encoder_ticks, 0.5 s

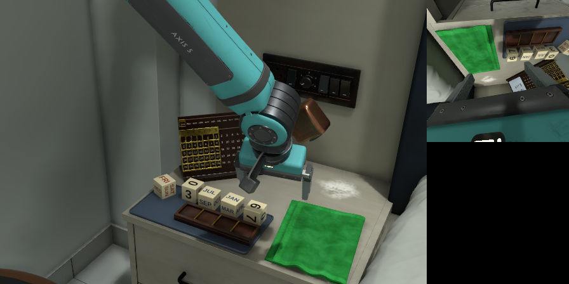R joints 58 11 128 44 33 -92, 453 -473 164, 45 -1 -89, 4 100 1, 110. Camera -389 -588 706, 85 24 -47, 28 -96 1
2711,2174,3507,2552,2426,1001,110

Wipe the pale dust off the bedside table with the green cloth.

2729,2182,3497,2576,2429,964,110
